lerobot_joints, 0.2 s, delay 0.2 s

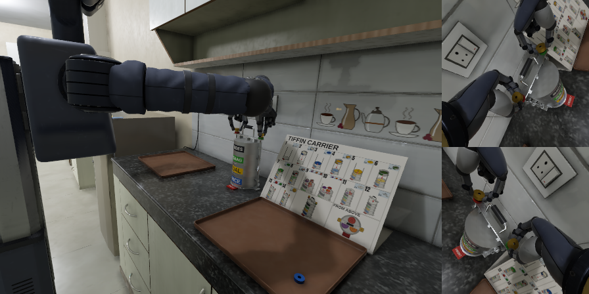R joints 87 27 -79 70 72 -63 20, 703 -110 268, 0 0 -100, 91 41 0, 19, tips 14 30 124, 24 65 125, 6 64 124, -10 40 59, -21 40 54. L joints 88 19 -80 61 80 -60 5, 705 47 268, 0 0 -100, -80 61 0, 19, tips 16 -30 124, 24 -63 125, 6 -64 125, -9 -40 59, -21 -40 53. Torso joints 794. Base. Camera -26 -743 426, 61 76 -23, 78 -62 4
{"right_j1.pos": 86.9, "right_j2.pos": 26.9, "right_j3.pos": -78.9, "right_j4.pos": 69.8, "right_j5.pos": 71.8, "right_j6.pos": -63.2, "right_j7.pos": 20.1, "right_grip.pos": 20, "right_thumb_x.pos": 13.8, "right_thumb_y.pos": 30.2, "right_thumb_z.pos": 124.0, "right_index_x.pos": 23.9, "right_index_y.pos": 64.8, "right_index_z.pos": 125.2, "right_middle_x.pos": 6.5, "right_middle_y.pos": 64.4, "right_middle_z.pos": 124.5, "right_ring_x.pos": -9.7, "right_ring_y.pos": 39.9, "right_ring_z.pos": 59.1, "right_little_x.pos": -21.1, "right_little_y.pos": 40.5, "right_little_z.pos": 53.8, "left_j1.pos": 87.9, "left_j2.pos": 18.8, "left_j3.pos": -80.0, "left_j4.pos": 61.3, "left_j5.pos": 80.4, "left_j6.pos": -60.4, "left_j7.pos": 5.3, "left_grip.pos": 20, "left_thumb_x.pos": 16.1, "left_thumb_y.pos": -29.7, "left_thumb_z.pos": 124.1, "left_index_x.pos": 23.5, "left_index_y.pos": -62.9, "left_index_z.pos": 125.0, "left_middle_x.pos": 6.3, "left_middle_y.pos": -64.3, "left_middle_z.pos": 124.6, "left_ring_x.pos": -9.5, "left_ring_y.pos": -40.0, "left_ring_z.pos": 58.7, "left_little_x.pos": -21.1, "left_little_y.pos": -39.6, "left_little_z.pos": 53.2, "t1.pos": 794.0, "forward.pos": 0.0, "left.pos": 0.0, "turn_left.pos": 0.0}

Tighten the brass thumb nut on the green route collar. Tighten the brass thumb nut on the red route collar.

{"right_j1.pos": 89.0, "right_j2.pos": 17.8, "right_j3.pos": -82.7, "right_j4.pos": 68.4, "right_j5.pos": 51.4, "right_j6.pos": -84.9, "right_j7.pos": 72.2, "right_grip.pos": 4, "right_thumb_x.pos": 17.2, "right_thumb_y.pos": 46.2, "right_thumb_z.pos": 119.5, "right_index_x.pos": 22.0, "right_index_y.pos": 53.9, "right_index_z.pos": 122.3, "right_middle_x.pos": 5.9, "right_middle_y.pos": 57.6, "right_middle_z.pos": 121.9, "right_ring_x.pos": -9.7, "right_ring_y.pos": 41.3, "right_ring_z.pos": 56.9, "right_little_x.pos": -21.2, "right_little_y.pos": 41.5, "right_little_z.pos": 51.4, "left_j1.pos": 86.3, "left_j2.pos": 16.0, "left_j3.pos": -74.7, "left_j4.pos": 51.7, "left_j5.pos": 90.8, "left_j6.pos": -63.9, "left_j7.pos": -20.5, "left_grip.pos": 5, "left_thumb_x.pos": 14.1, "left_thumb_y.pos": -45.4, "left_thumb_z.pos": 119.1, "left_index_x.pos": 23.0, "left_index_y.pos": -55.8, "left_index_z.pos": 122.8, "left_middle_x.pos": 5.5, "left_middle_y.pos": -57.3, "left_middle_z.pos": 121.6, "left_ring_x.pos": -10.5, "left_ring_y.pos": -41.8, "left_ring_z.pos": 56.5, "left_little_x.pos": -21.0, "left_little_y.pos": -40.4, "left_little_z.pos": 52.0, "t1.pos": 793.7, "forward.pos": 0.0, "left.pos": 0.0, "turn_left.pos": 0.0}
